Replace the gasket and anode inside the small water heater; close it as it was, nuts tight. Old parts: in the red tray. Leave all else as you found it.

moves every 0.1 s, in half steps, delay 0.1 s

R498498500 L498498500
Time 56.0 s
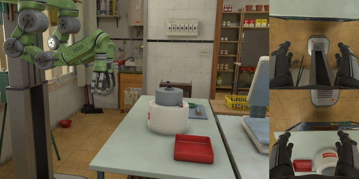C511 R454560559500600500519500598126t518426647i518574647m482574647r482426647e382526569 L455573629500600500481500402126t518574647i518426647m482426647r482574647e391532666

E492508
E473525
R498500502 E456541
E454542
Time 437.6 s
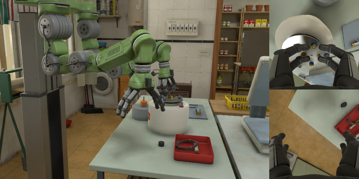C511 R503562468500600501587500550126t519415640i518585640m482585640r482415640e441521509 L544572584517598492543500590020t519519630i518482631m482482630r482518630e468544614

L502498516500388500500
L498498516500388500500
L494500517502390500500
L493500515500390500500
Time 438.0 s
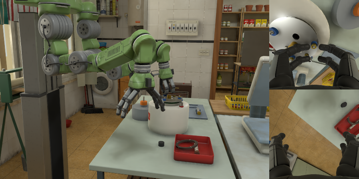C511 R503562468500600501587500550126t519415640i518585640m482585640r482415640e441521509 L544572588517598507463500593020t519519630i518482631m482482630r482518630e469545611

L491500513500390500500
L487498511500390500500
L485498510500392500500
L485498508500402500500
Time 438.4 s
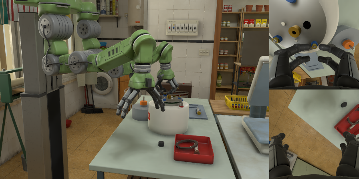C511 R503562468500600501587500550126t519415640i518585640m482585640r482415640e441521509 L542573590507598518407500537020t519519630i518482631m482482630r482518630e472539609

L486498505500418500500
L490498503500448500500
L496498502500478500500
L498498502
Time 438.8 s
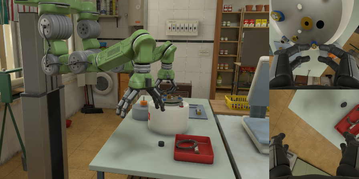C511 R503562468500600501587500550126t519415640i518585640m482585640r482415640e441521509 L540573590499598519400499497020t519519630i518482631m482482630r482518630e473533609

hold
Lt500498500
L496498502500500498500t500494500i500505500m500505500r500495500
hold
Li500505500m500505500
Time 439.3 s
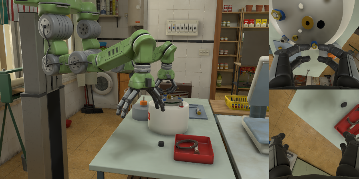C511 R503562468500600501587500550126t519415640i518585640m482585640r482415640e441521509 L540572590499598519400500497015t519515630i518484631m482484631r482516630e473533609

Lt500497500i500505500m500505500r500495500
Lt500502500i500502500m500505500r500495500
Li500500499m500505500r500495500
Li500499500m500505500r500495500
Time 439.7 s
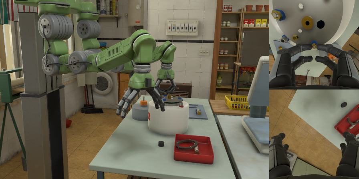C511 R503562468500600501587500550126t519415640i518585640m482585640r482415640e441521509 L540572590499598519400500497011t519514631i518487631m482490631r482510630e472533609

L498500502m500505500r500495500
Lt500499500i500501500m500501500r500499500
Lt500496499i500505498m500503498r500497498
Lt500494498i500508496m500506496r500494496
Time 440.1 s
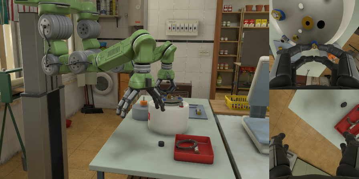C511 R503562468500600501587500550126t519415640i518585640m482585640r482415640e441521509 L540573590499598519400500497011t519514630i518487631m482493631r482507631e473533609

hold
L500498502500514500500i500507497
L502498502500536500500t500496498
L506498499500566500500
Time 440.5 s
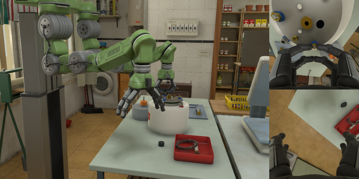C511 R503562468500600501587500550126t519415640i518585640m482585640r482415640e441521509 L541572590502598519400500509008t519512630i518489630m482494630r482506630e472534609

L508500499500592500500
L510500495500606500500
L509500493500608500500
L507500491500610500500
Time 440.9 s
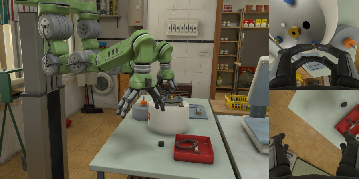C511 R503562468500600501587500550126t519415640i518585640m482585640r482415640e441521509 L543572589514598513432500573008t519512630i518488631m482494630r482506630e468537610

L503500490500610500500
L501502488500610500500
L499502488500610500500
L495500488500610500500
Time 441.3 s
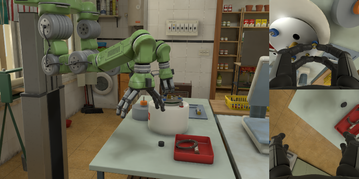C511 R503562468500600501587500550126t519415640i518585640m482585640r482415640e441521509 L545572585519598499506500600008t519512630i518488631m482494630r482506630e466539613

L493502491500610500500
L489502491500610500500
L487500493498610500500
L485502495498610500500
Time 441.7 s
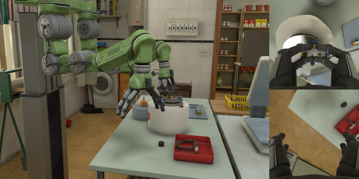C511 R503562468500600501587500550126t519415640i518585640m482585640r482415640e441521509 L543572582512598486577500564008t519512630i518488631m482494630r482506630e466536615

L484502498500610500500
L484502502500610500500
L484502504500610502500
L485502508500610500500
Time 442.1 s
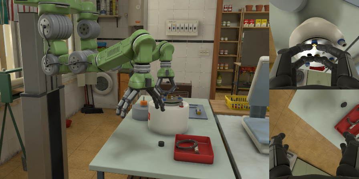C511 R503562468500600501587500550126t519415640i518585640m482585640r482415640e441521509 L539572581498598481599500488008t519512630i518488631m482494630r482506630e469529616

L485500510500610500500
L487500513500610500500
L489502515500610502500
L492502517500612500500e519466488
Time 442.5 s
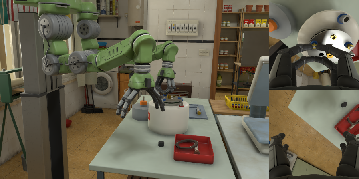C511 R503562468500600501587500550126t519415640i518585640m482585640r482415640e441521509 L536572583485598489559500420008t519512630i518488631m482494630r482506630e473520614

L494500517500610500500e517484486
L496500519500610500500e513492485
L500502518500610502500e509492485
L502502516500598502500e505494487
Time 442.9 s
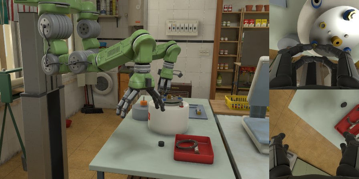C511 R503562468500600501587500550126t519415640i518585640m482585640r482415640e441521509 L536572586481598501492500400008t519512630i518489630m482494630r482506630e475518612

Re502502500 L501500514500582500500e499494490
L501500510500554500500
hold
L498502502502504500500
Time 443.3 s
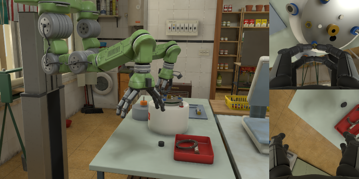C511 R503562468500600501587500550126t519415640i518585640m482585640r482415640e441521509 L536572588484598510444500417008t519512630i518489630m482494630r482506630e474516610

hold
L498498502500500500500
hold
hold
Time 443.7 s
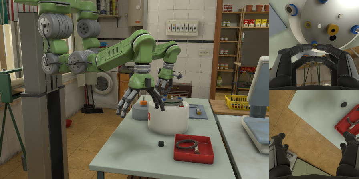C511 R503562468500600501587500550126t519415640i518585640m482585640r482415640e441521509 L536572588484598511444500417008t519512630i518489630m482494630r482506630e474516610

hold
L498500502
Lt500498499i500504498m500503498r500497498
Lt500499500i500501500m500501500r500499500
Lt500501500i500499500m500499500r500501500
Lt500502500i500498500m500498500r500502500
Lt500503500i500497500m500498500r500502500
Lt500503500i500497500m500497500r500503500
Lt500506500i500494500m500490500r500509500
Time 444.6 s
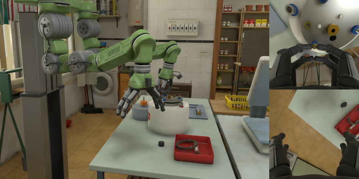C511 R503562468500600501587500550126t519415640i518585640m482585640r482415640e441521509 L536573588484598511444500417012t519515630i518487631m482492630r482508630e474516610

Lt500504500i500496500r500509500
Lt500502500
hold
hold
